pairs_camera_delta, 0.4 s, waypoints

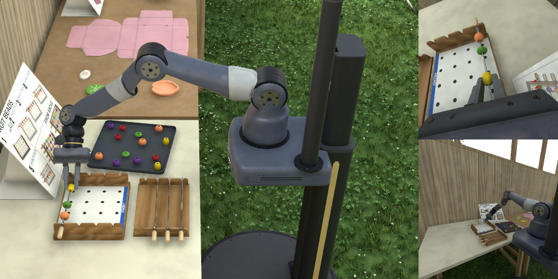R -438 147 1991, 0 99 -14, -100 0 -4, 20. Base. Camera 1376, 2 -80 -60

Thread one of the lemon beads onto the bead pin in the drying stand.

position x=+1 y=+17 z=-21 rotation rx=+0.0 ry=+0.1 rz=+0.1 grip=-20 | base forward=+0 left=+0 turn_left=+0.0
